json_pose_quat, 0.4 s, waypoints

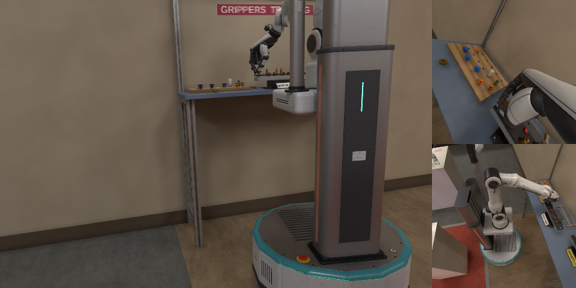R 527 165 955, 4 3 -100, 80 60 5, 0, tips 32 65 168, 27 88 177, 8 57 91, -14 53 84, -30 53 78. Base. Camera -1202 553 934, 97 -7 -21, -9 -100 -5
{"arm": {"position": [0.527, 0.165, 0.955], "rotation": [0.010, 0.444, 0.896, 0.022], "gripper": 0.000, "thumb": [0.032, 0.065, 0.168], "index": [0.027, 0.088, 0.177], "middle": [0.008, 0.057, 0.091], "ring": [-0.014, 0.053, 0.084], "little": [-0.030, 0.053, 0.078]}, "base": [0.000, 0.000, 0.000]}

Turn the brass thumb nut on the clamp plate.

{"arm": {"position": [0.544, 0.140, 0.954], "rotation": [0.010, 0.444, 0.896, 0.019], "thumb": [0.028, 0.065, 0.168], "index": [0.027, 0.084, 0.176], "little": [-0.029, 0.053, 0.078]}, "base": [0.000, 0.000, 0.001]}
